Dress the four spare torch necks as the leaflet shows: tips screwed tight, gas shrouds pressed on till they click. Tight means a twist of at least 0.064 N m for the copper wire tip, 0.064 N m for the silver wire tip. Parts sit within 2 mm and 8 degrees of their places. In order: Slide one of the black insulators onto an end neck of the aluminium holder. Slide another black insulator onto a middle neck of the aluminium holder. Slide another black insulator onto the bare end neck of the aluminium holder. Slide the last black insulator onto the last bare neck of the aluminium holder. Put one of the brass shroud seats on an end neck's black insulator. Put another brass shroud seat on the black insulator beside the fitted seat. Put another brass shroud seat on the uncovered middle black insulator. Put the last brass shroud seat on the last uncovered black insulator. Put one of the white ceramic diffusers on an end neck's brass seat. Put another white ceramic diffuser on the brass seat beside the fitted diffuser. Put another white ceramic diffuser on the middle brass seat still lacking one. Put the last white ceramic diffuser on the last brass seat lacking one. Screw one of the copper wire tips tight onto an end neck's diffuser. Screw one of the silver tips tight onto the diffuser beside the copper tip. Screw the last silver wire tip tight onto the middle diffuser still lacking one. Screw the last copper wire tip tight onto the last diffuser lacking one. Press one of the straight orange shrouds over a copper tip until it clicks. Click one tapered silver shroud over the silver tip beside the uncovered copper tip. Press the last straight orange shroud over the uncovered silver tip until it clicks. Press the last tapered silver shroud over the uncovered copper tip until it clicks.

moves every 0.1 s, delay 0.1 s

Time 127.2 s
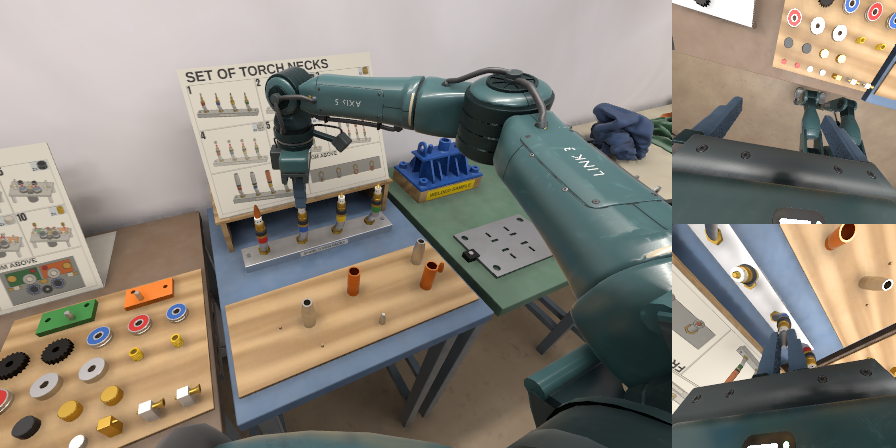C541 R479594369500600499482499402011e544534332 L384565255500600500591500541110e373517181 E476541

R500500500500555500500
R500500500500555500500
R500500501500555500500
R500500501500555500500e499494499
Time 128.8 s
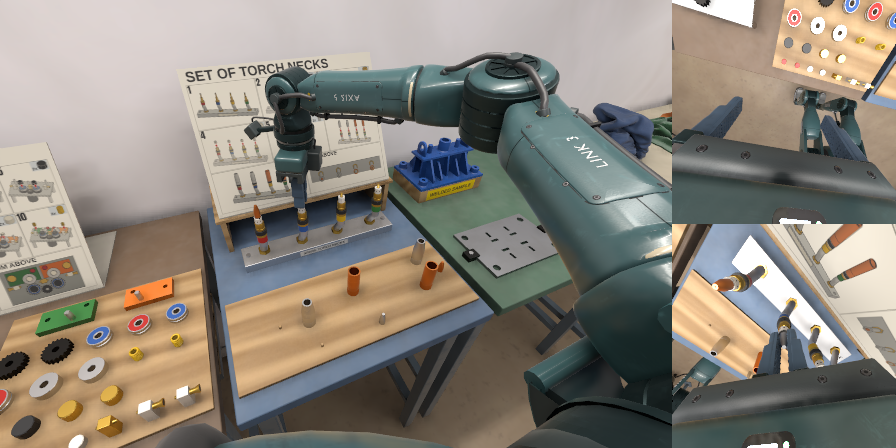C541 R479594369500600499522501598011e543529332 L384565255500600500591500541110e373517181 E476541

hold
R500500501500500500500
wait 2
R500500501500476500515
R500500501500451500509
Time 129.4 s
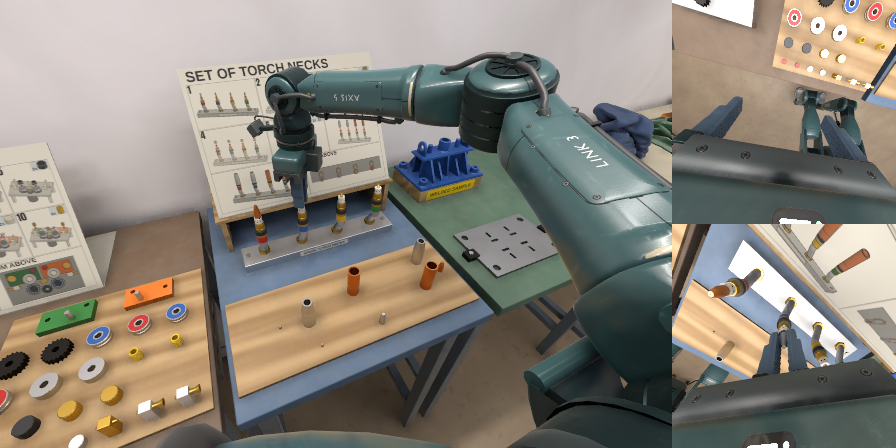C541 R479594369500600499519501598011e543530332 L384565255500600500591500541110e373517181 E476541

R500500500500441500500
R500500499500440500500e501501500
R500500499500440500500
R500500500500441500500
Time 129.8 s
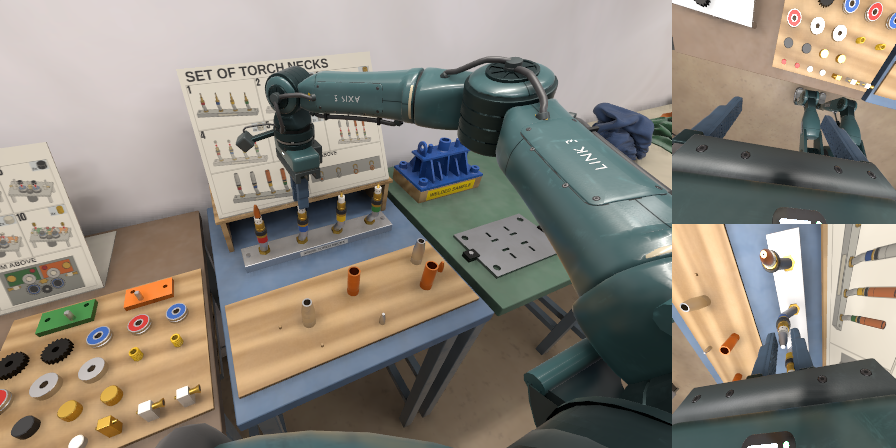C541 R479594369500600499437501577020e543531332 L384565255500600500591500541110e373517181 E476541

R501501500500441500500
R500500500500441500500
R500500499500441500500
R500500499500441500500
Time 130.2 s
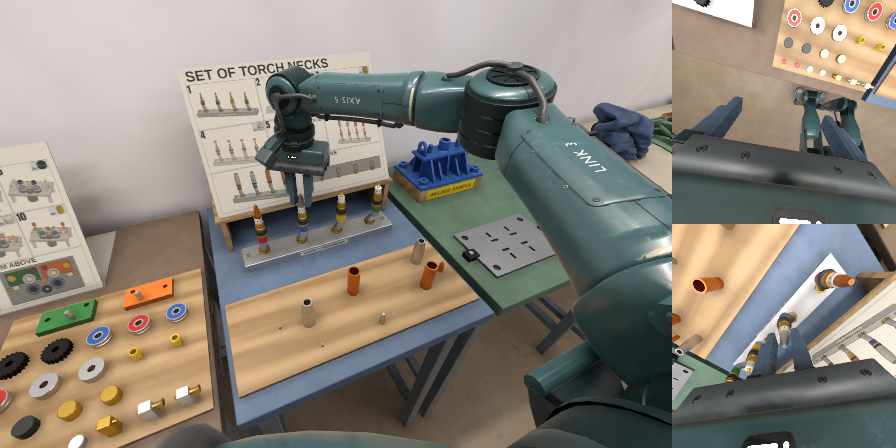C541 R479594369500600499400500499020e544532332 L384565255500600500591500541110e373517181 E476541

R500501500500441500500
R500500500500440500500e500500500
R500500500500440500500
R500500500500441501500
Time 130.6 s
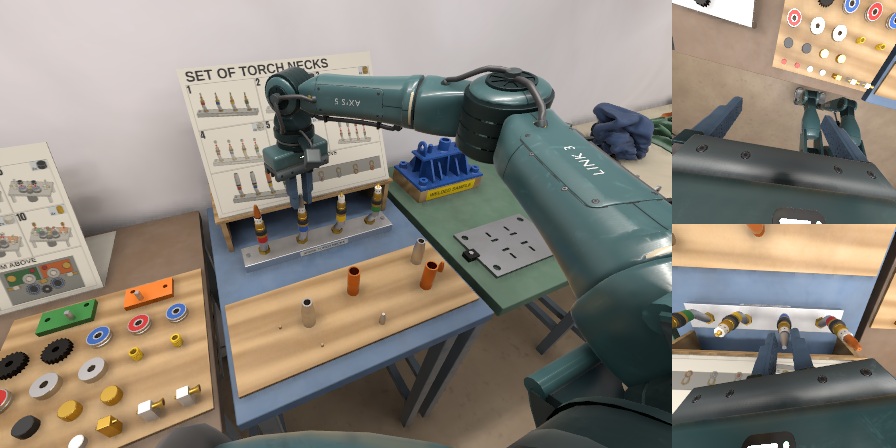C541 R479594369500600499430500429020e544533332 L384565255500600500591500541110e373517181 E476541

R500500500500441500500
R500500500500441500500
R499500500500441500500
R500500500500441500500
